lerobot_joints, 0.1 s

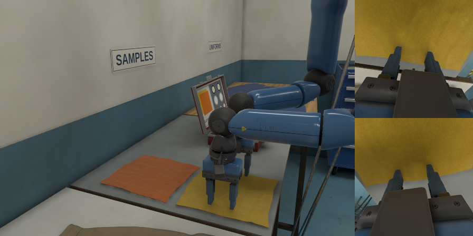R joints -39 -7 97 0 -89 -43, 320 -21 28, 1 0 -100, 99 -14 1, 50. L joints -10 -13 102 0 -89 -88, 345 170 27, 0 0 -100, -99 13 0, 50. Torso joints 793. Base. Camera 257 830 457, 29 -92 -28, -96 -29 -3
{"right_j1.pos": -39.1, "right_j2.pos": -7.3, "right_j3.pos": 96.6, "right_j4.pos": -0.1, "right_j5.pos": -88.9, "right_j6.pos": -42.9, "right_grip.pos": 53, "left_j1.pos": -9.8, "left_j2.pos": -13.4, "left_j3.pos": 101.9, "left_j4.pos": -0.1, "left_j5.pos": -88.6, "left_j6.pos": -87.8, "left_grip.pos": 53, "t1.pos": 793.0, "forward.pos": 0.0, "left.pos": 0.0, "turn_left.pos": 0.0}

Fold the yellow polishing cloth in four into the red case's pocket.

{"right_j1.pos": -39.0, "right_j2.pos": -7.2, "right_j3.pos": 96.3, "right_j4.pos": 0.0, "right_j5.pos": -88.7, "right_j6.pos": -43.0, "right_grip.pos": 53, "left_j1.pos": -9.8, "left_j2.pos": -13.3, "left_j3.pos": 101.7, "left_j4.pos": -0.1, "left_j5.pos": -88.3, "left_j6.pos": -87.8, "left_grip.pos": 53, "t1.pos": 793.0, "forward.pos": 0.1, "left.pos": 0.1, "turn_left.pos": 0.0}
